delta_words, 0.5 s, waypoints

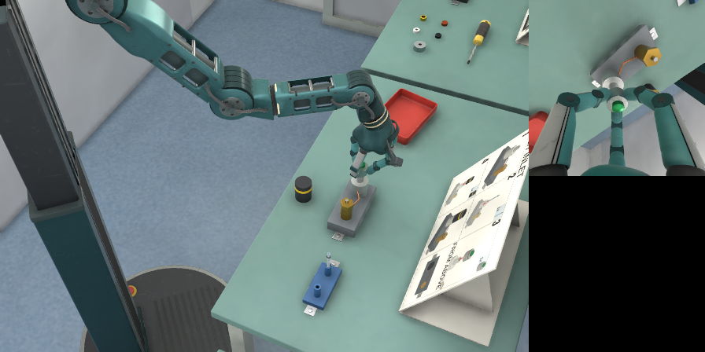R 175 1154 1046, -20 98 2, -97 -20 11, 25, tips 0 -20 152, 17 10 151, -19 11 151. Base. Camera 1272, -4 75 67, 100 5 0

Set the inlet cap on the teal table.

R left 1 up 14 near 1 tipaway 0 close 15t500525486i470485480m531484480 B500500500
